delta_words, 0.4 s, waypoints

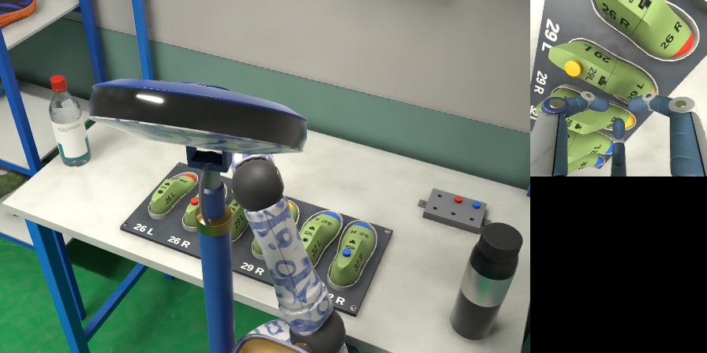R -34 1059 1166, 1 100 0, 43 0 90, 30, tips 0 -23 132, 20 11 132, -20 11 133. Base. Camera 1156, 0 65 76, 100 -1 0

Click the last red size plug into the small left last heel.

R right 146 up 1 away 14 tipright 1 close 1t500500500i500500500m500499500 B500500500
